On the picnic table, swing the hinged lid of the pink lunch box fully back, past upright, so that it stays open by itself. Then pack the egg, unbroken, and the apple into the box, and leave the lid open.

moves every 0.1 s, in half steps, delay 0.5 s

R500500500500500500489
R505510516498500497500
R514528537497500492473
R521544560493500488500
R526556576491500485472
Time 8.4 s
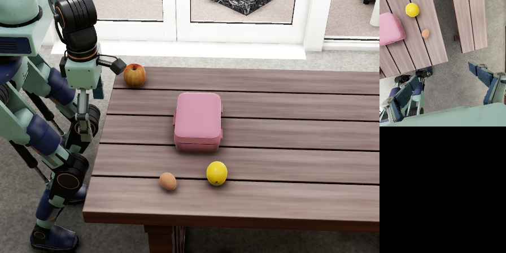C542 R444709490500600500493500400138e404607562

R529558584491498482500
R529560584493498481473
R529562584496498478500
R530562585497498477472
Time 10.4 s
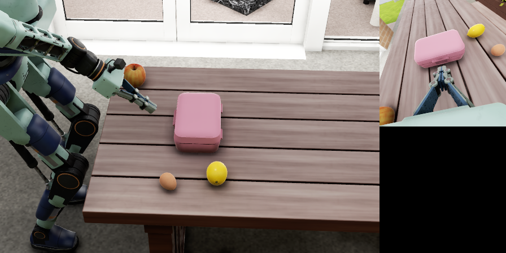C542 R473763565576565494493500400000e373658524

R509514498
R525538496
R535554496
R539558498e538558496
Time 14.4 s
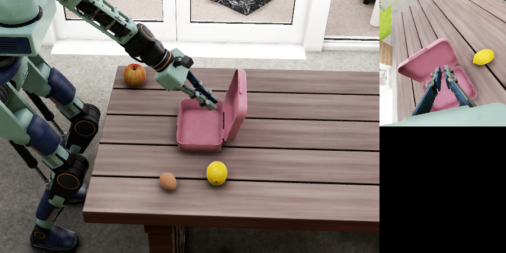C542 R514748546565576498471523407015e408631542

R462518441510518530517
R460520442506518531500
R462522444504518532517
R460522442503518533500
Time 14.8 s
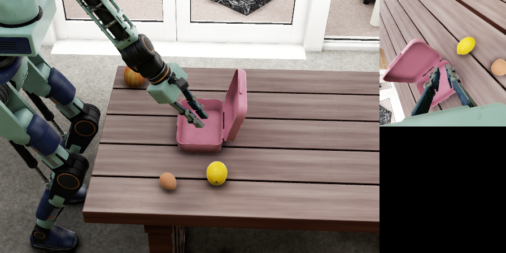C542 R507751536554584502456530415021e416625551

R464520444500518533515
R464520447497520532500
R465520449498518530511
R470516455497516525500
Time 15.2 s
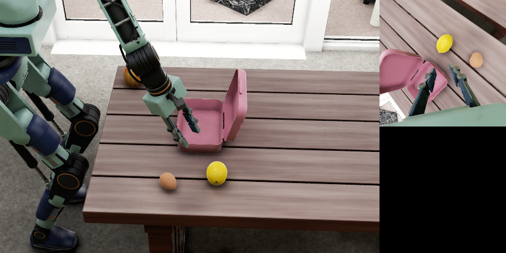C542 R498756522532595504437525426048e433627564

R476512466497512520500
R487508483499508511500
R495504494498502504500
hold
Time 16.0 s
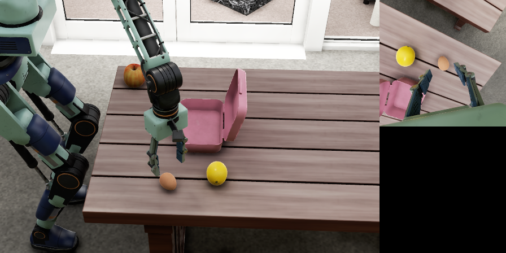C542 R486762505500600500419500441070e445644566

R498562501
R496550501e508534494
R497536500e506524498
R500520500e506516501
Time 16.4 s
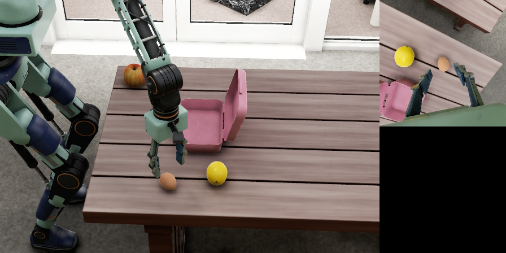C542 R486767506499600500419500441064e446647566

R500510500499500498474e502506499
R500506500
hold
hold
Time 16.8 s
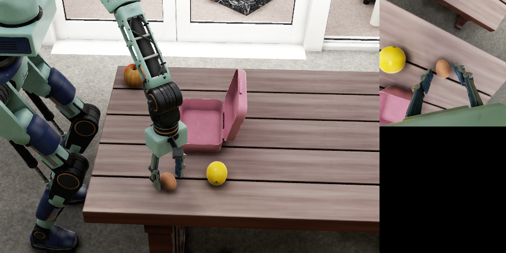C542 R486778506499600500419500441064e447655564

hold
hold
R500500500500500500497
hold
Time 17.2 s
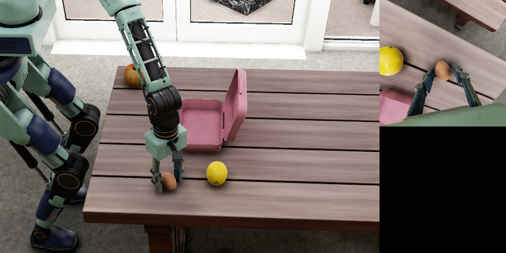C542 R486779506500600500419500441048e448656564

hold
R500468500501502502500
R501436504501506502500
R513414520500510500500
R523420543500516500500
R537450567500522500500
R547484587500526500500
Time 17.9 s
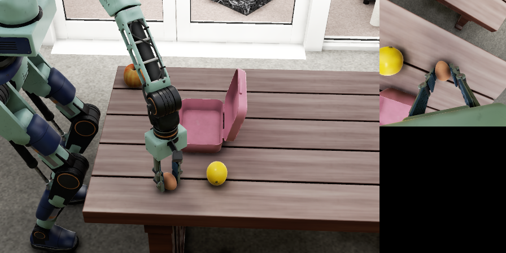C542 R486777506500600500419500441040e447654564

R555504597501526502500
R552506594501524502500
R552506596501526502500
R548506589500526500500
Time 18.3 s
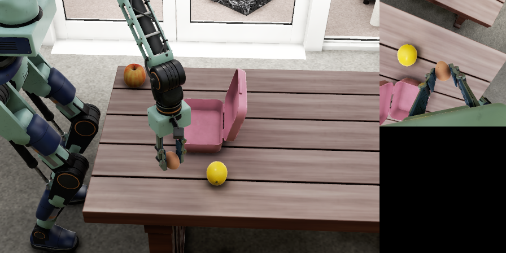C542 R489762512500600500414500449040e447644570

R542506574500522500500
R529504551500516500500
R515502526
R505500509
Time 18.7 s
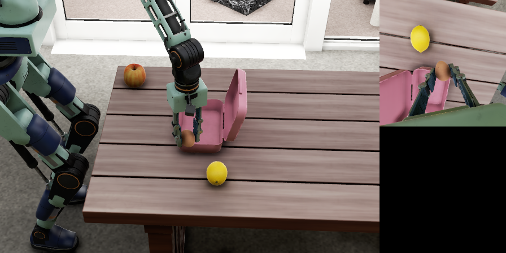C542 R501763533500600500405500467040e453641584

hold
hold
R500518500
R500538500e511528501
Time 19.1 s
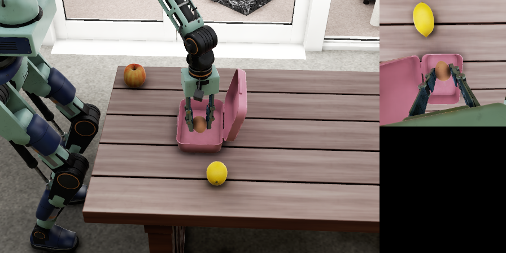C542 R509764547500600500402500482040e457642595

R500548500e512534499
R500548500
R499540498
R500532500
R500522500
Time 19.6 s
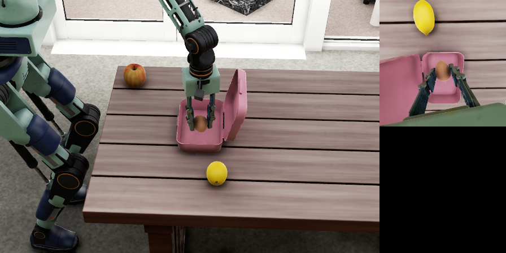C542 R510765548500600500402500482040e457644595

R502512499
R500506500
R500504500500500500512
hold
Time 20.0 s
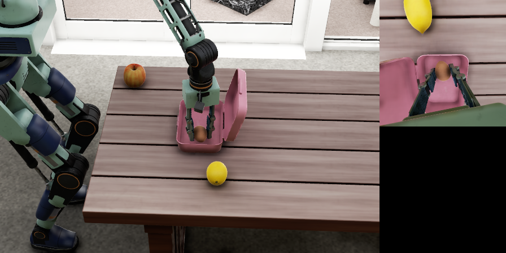C542 R510775547500600500402500482040e459651594

R499500498
hold
hold
hold
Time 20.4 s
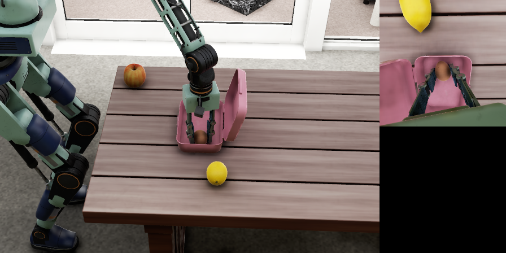C542 R510779547500600500402500482040e460653594

R501468502
R500434503
R493410511500496500500
R482410526500492500505
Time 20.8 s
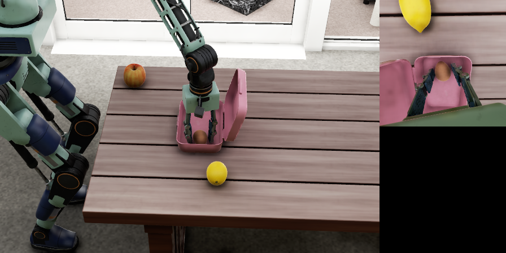C542 R510779547500600500402500482052e460653594

R463434554500486500500
R446464577501482502507
R439484588500482503500
R437490592500484503504
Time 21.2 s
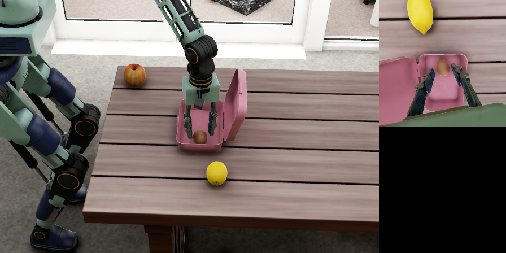C542 R509769548500600500402500481052e458648595

R439494591501486502500
R439496591501486502503
R439496591500486503500e468460550
R437498592500486503513e467464548
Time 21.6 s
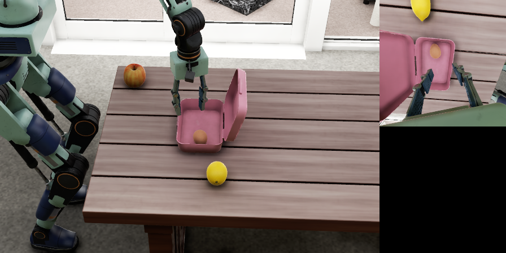C542 R500757561501600500404501470060e452630603

R436500590501484502500e466466541
R438498586501482502518
R439498588501480502500
R437500592501480502515
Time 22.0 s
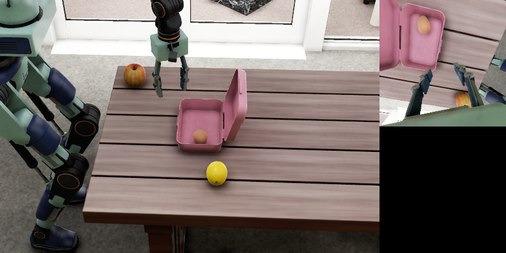C542 R485755584501600500409500459067e442615616

R439502591501482502500
R442502585501484502509
R455502565501488502500
R465500547501492502500
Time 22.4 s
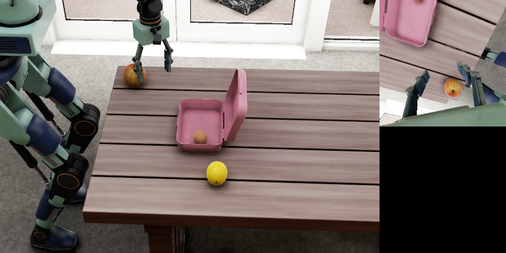C542 R473755601501600500414500448090e436610623

R483500523500496500500
hold
hold
R500500500501500502500
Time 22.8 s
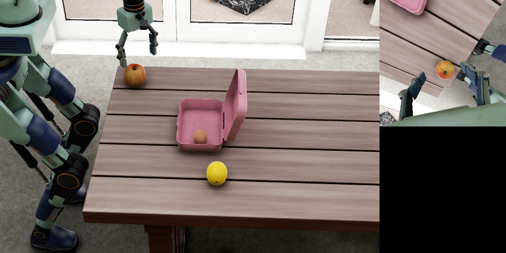C542 R461755621500600500422500437105e429605631

hold
R500504500500500500497
R502528499
R502556499500500500495
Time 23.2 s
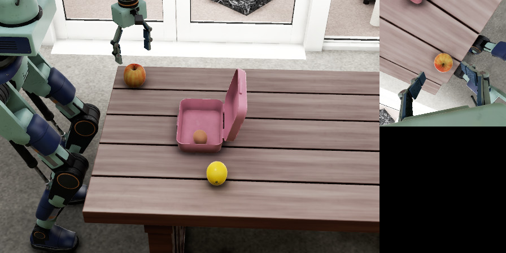C542 R457755625501600500424500435105e426604634

R500572497
R498574497
R499562498
R500544500
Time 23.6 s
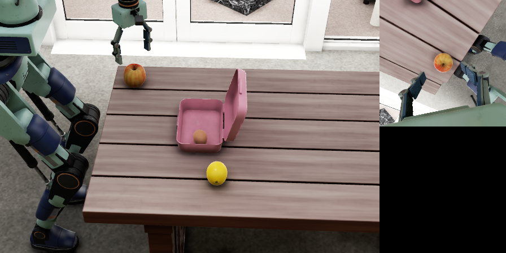C542 R457756625500600500424500435103e426604634

R500522500
R500510500500500500466
R500504500
hold
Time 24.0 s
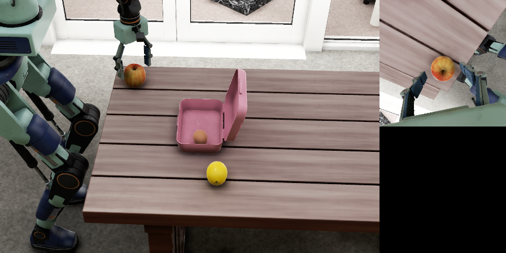C542 R457774625500600500424500435099e442617628

R500502500
hold
hold
hold
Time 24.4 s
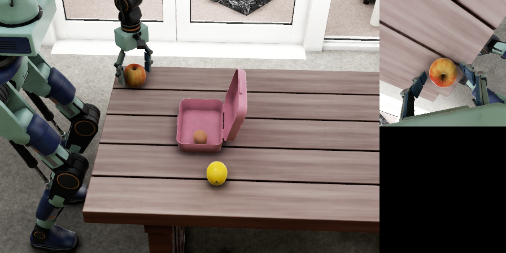C542 R457777625500600500424500435094e445620627

R500502500500500500493
R500502500500500500504
hold
hold
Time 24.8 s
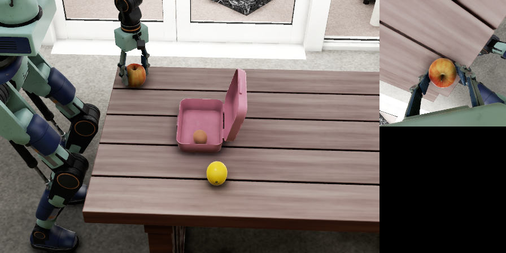C542 R457777625500600500424500435071e445620626

R500472500
R502440499
R513420487
R528420471500500500500
R550446451
R565480434
R572498427
R574502423
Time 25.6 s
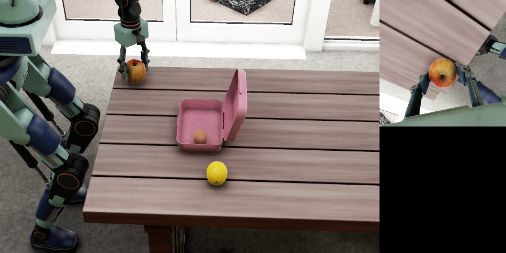C542 R458768624500600500424500435071e436611630

R571504425
R574504425
R572502427
R574502425
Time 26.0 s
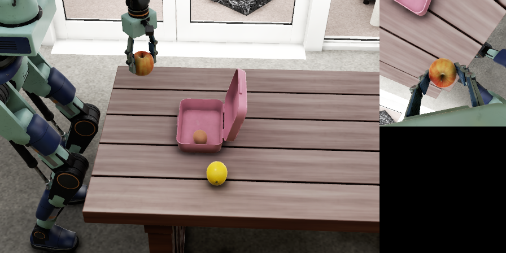C542 R469759612499600500424500435071e436610626

R574504425
R572504427
R571502428
R564502433
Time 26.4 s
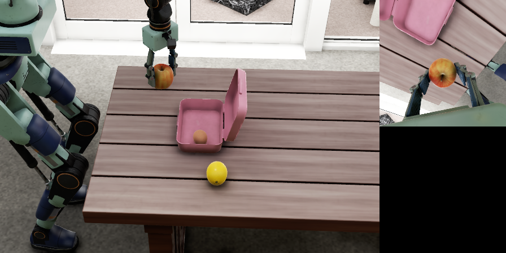C542 R485760595499600500424499435071e444618618

R553502444
R536502462
R520500480
hold
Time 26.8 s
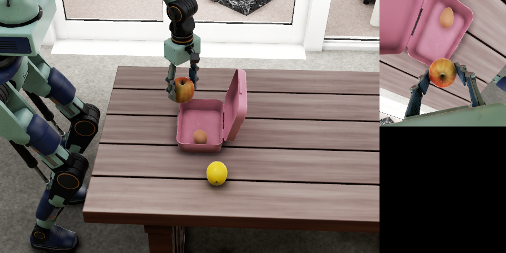C542 R501761578499600500424499435071e451628609

R501498502
hold
R500502500
R500518500
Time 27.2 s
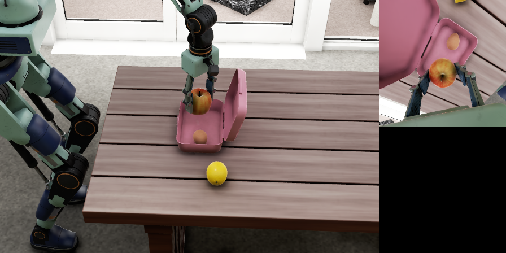C542 R511761567499600500424499435071e455635604

R500536500
R500546500e514532499
R500546500e513532497
R500540500e511528494
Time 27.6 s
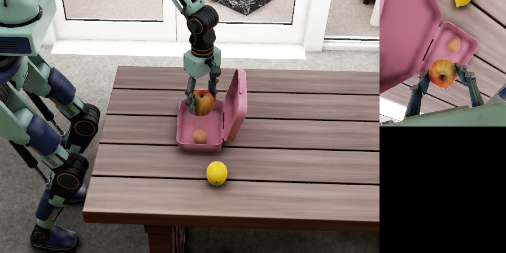C542 R511761567500600500424500435071e455635604

R499530498e508520497
R499520498
R500512500
hold
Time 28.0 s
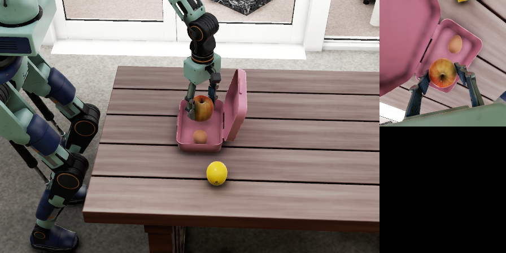C542 R511769567500600500424500435071e458641603

R498504501500500500513
hold
R500502500
hold
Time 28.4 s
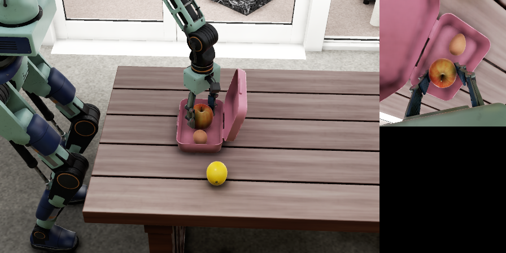C542 R511776567500600500424500435071e459645603

hold
hold
R500474500
R500446500500500500509
